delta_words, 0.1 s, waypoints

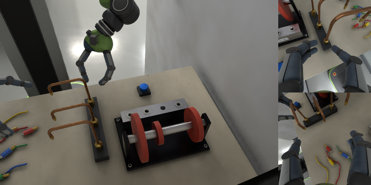R -317 517 385, 68 73 1, -10 11 -99, 126, tips 0 -75 146, 12 74 147, -12 74 147. L -136 559 526, -12 71 -70, -98 0 18, 36, tips 0 27 146, 12 -26 147, -12 -26 147. Base. Camera 658, 1 76 65, 100 -1 0

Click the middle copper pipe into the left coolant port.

R right 1 tipaway 0 L left 7 down 15 near 3 cw 4 tipright 2 close 1t500499500i500500500m500500500 B500500500
